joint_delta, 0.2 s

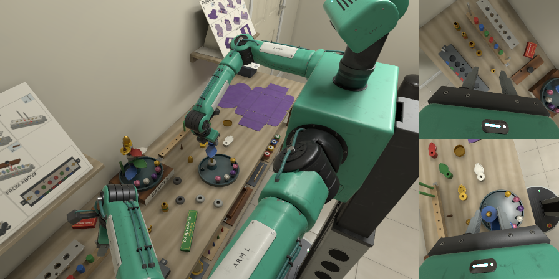R joints 88 12 -115 98 85 -95 3, 490 -81 179, -4 -50 -87, -100 8 0, 37. L joints 51 83 -64 117 55 -75 -100, 513 515 254, 33 27 -90, 65 -76 1, 51. Torso joints 782. Base. Camera 72 670 975, 37 -64 -67, -87 -49 0

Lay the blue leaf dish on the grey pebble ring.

R459490481466466524496464 B500500500
